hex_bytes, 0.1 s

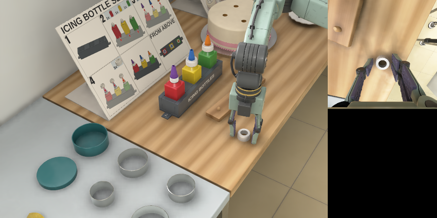R 173 849 847, 0 100 0, 95 0 -32, 48. Base. Camera 869, -4 66 75, 100 5 0

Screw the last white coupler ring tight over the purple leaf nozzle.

7FE800806800800800C8B800800800
